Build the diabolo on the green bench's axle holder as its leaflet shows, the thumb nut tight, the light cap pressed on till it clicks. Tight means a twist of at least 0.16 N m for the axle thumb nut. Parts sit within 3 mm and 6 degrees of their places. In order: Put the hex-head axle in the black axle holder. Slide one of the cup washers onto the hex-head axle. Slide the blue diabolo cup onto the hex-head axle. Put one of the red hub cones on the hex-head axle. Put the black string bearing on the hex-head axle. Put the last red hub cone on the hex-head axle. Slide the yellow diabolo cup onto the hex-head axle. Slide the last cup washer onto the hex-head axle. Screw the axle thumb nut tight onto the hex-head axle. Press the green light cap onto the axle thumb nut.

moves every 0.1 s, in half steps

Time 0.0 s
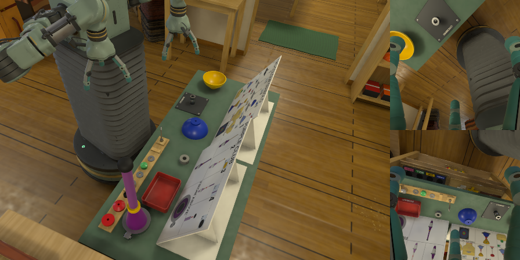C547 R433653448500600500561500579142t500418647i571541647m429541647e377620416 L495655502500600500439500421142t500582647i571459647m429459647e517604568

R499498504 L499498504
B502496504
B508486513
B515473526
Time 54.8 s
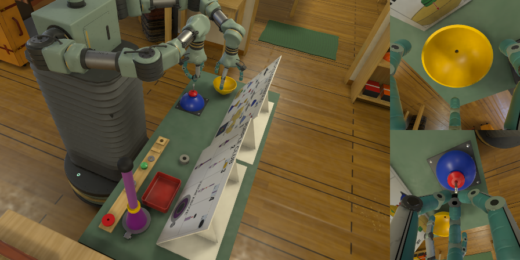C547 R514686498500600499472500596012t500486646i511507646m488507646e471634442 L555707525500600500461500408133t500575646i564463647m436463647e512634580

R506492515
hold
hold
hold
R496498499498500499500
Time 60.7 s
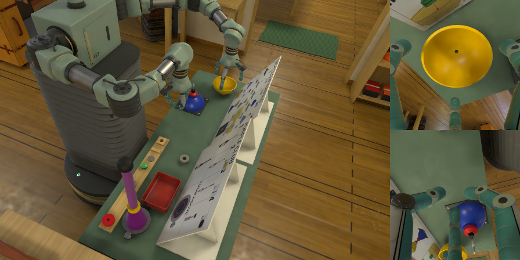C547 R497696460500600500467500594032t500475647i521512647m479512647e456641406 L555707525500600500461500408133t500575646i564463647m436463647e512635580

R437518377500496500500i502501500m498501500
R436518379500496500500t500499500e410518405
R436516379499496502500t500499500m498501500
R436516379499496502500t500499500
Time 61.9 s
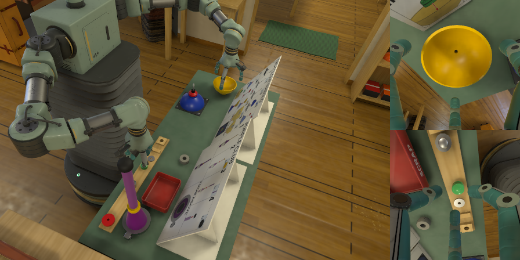C547 R465706396500600500459500591043t500470647i526515647m475515647e402644369 L555707525500600500461500408133t500575646i564463647m436463647e512635580

R438516379m498501500
R437516381498496499500
R437516381498496499500t500499500i501501500
R440516380498496499500
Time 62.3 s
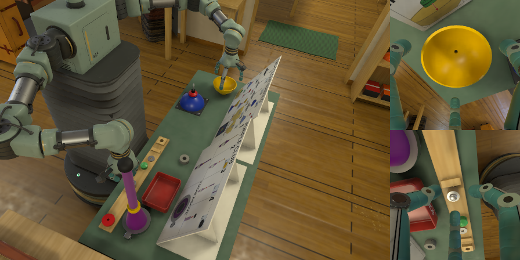C547 R454709375500600500457500590046t500469647i527516647m473515647e386644367 L555707525500600500461500408133t500575646i564463647m436463647e512635580

R442516379500496500500t500498500i502501500m499501500
R450516381500496500500
R456516388498496499500
R467512406
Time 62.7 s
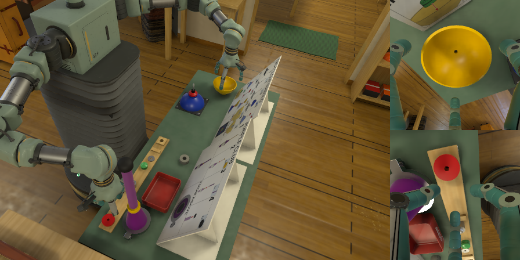C547 R446713354500600501455499589049t500467647i528517647m472516647e377644367 L555707525500600500461500408133t500575646i564463647m436463647e512635580

R476508428498498499500
R485502459
R493500483
hold
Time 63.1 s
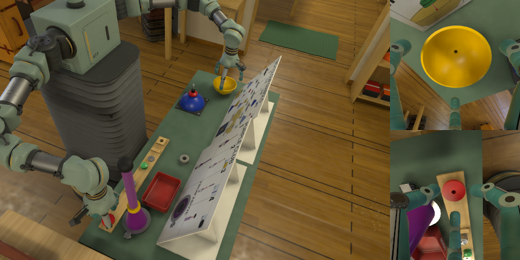C547 R444714347500600500454500589049t500467647i528517647m472516647e376644367 L555707525500600500461500408133t500575646i564463647m436463647e512635580

hold
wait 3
R501496504
R502496505
hold
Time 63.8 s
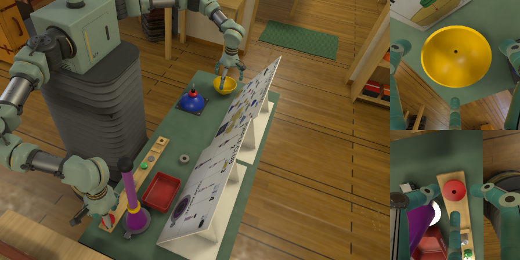C547 R444714347500600500454500589049t500467647i528517647m472516647e376644367 L555707525500600500461500408133t500575646i564463647m436463647e512635580

R501496504
hold
hold
hold
R497514501
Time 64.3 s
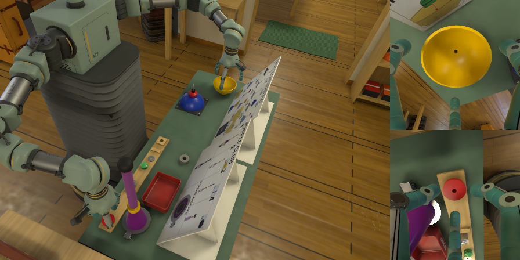C547 R444714347500600500454500589049t500467647i528517647m472516647e377644367 L555707525500600500461500408133t500575646i564463647m436463647e512635580

R498532499
R500540500
R499534502
R499520502
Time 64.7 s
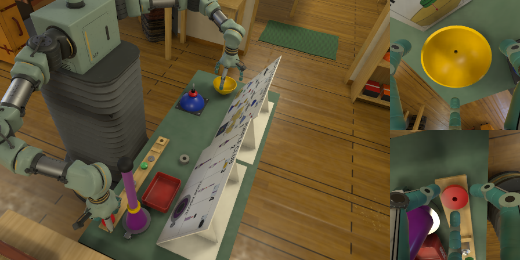C547 R444721347500600500454500589049t500467647i528517647m472516647e378646367 L555707525500600500461500408133t500575646i564463647m436463647e512635580

hold
hold
hold
Rt500505500i496497500m505497500
Rt500506500i495497500
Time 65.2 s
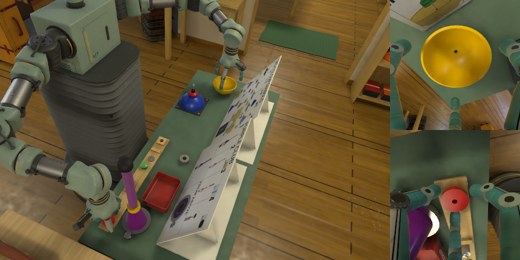C547 R444721347500600500454500589045t500470647i527515647m474515647e378647367 L555707525500600500461500408133t500575646i564463647m436463647e512635580

Rt500506500i495497500m505497500
Rt500506500i495497500m506497500
Rt500501499i497499499m503498499
Rt500504498i495497497m506497497
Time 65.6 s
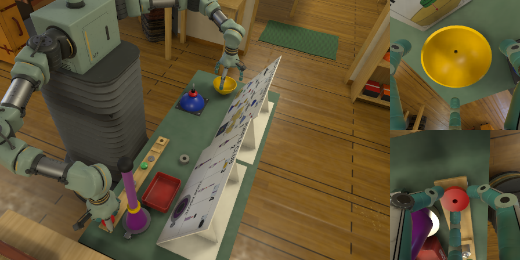C547 R444721347500600500454500589038t500473647i524514647m477513648e378647367 L555707525500600500461500408133t500575646i564463647m436463647e512635580

Rt500507497i490495496m509494495
Rt500510497i488493495m512493495
hold
Rt500509497
hold
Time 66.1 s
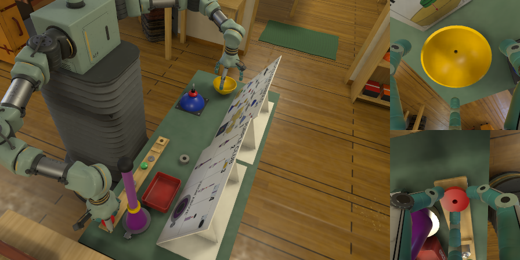C547 R444721347500600500454500589036t500474647i523513646m478513647e378647367 L555707525500600500461500408133t500575646i564463647m436463647e512635580

hold
R500486506
R502476513
R508468532
R513468553
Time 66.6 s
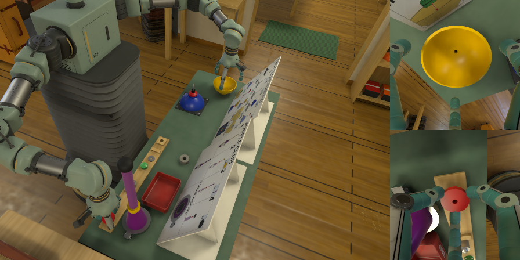C547 R445719349500600500455500589036t500474647i523513646m478513647e377646367 L555707525500600500461500408133t500575646i564463647m436463647e512635580

R524468578
R532468598
R540468611e539490499
R546468617
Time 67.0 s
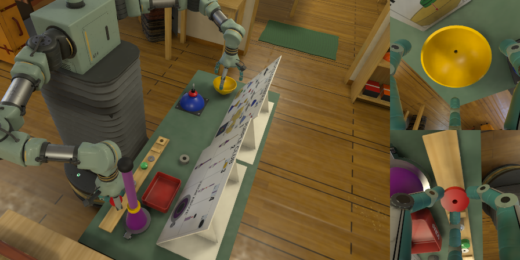C547 R450714364500600500454500589036t500474647i523513646m478513647e380645367 L555707525500600500461500408133t500575646i564463647m436463647e512635580

R550468619
R554468620
R556470621
R556470621
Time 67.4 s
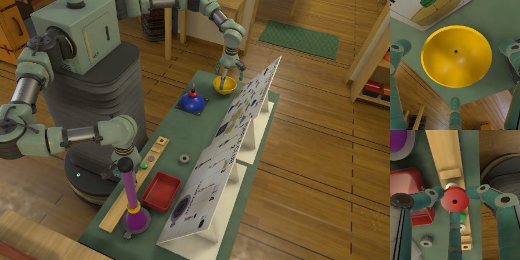C547 R459709384500600500455500589036t500474647i523513646m478513647e391644367 L555707525500600500461500408133t500575646i564463647m436463647e512635580

R554470620
R554470620
R554470620
R554470620
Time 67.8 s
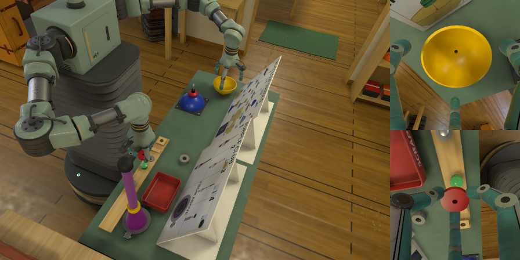C547 R469704405500600500455500589036t500474647i523513646m478513647e407644371 L555707525500600500461500408133t500575646i564463647m436463647e512635580

R556468621
R556470619
R554470618
R554470618
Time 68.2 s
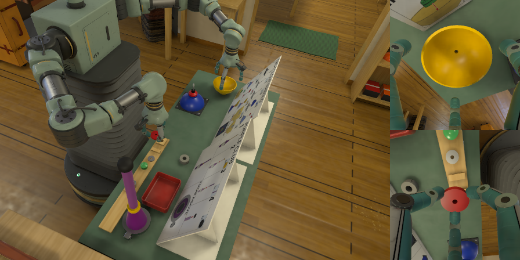C547 R479699426500600500455500589036t500474647i523513646m478513647e427643379 L555707525500600500461500408133t500575646i564463647m436463647e512635580

R554470620
R554470620
R554470618
R554470618
